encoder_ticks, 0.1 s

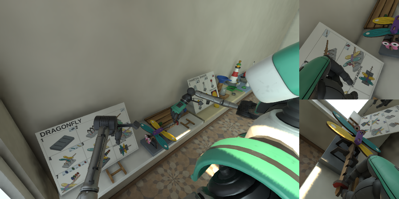R joints 41 45 -38 84 93 -77 -70, 491 -203 892, 3 7 -100, 5 100 7, 2, tips 15 36 124, 16 60 125, 7 45 63, -10 43 56, -22 42 51. L joints 41 63 -36 112 71 -65 0, 487 230 992, 0 0 -100, -81 59 0, 6, tips 15 -32 124, 15 -62 126, 6 -44 74, -10 -40 66, -21 -39 60. Torso joints 312. Base. Camera 54 424 1498, 65 -56 -51, -63 -77 4
2513,2561,1615,3000,3101,1175,1250,2,15,36,124,16,60,125,7,45,63,-10,43,56,-22,42,51,2509,2767,1638,3326,2861,1311,2052,6,15,-32,124,15,-62,126,6,-44,74,-10,-40,66,-21,-39,60,312,0,0,2048

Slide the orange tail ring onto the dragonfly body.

2515,2562,1616,3002,3102,1174,1253,3,15,33,124,15,61,125,7,43,68,-10,41,60,-22,41,55,2509,2767,1638,3326,2861,1311,2052,5,15,-32,124,15,-62,125,6,-43,74,-10,-40,66,-21,-39,60,312,0,0,2048
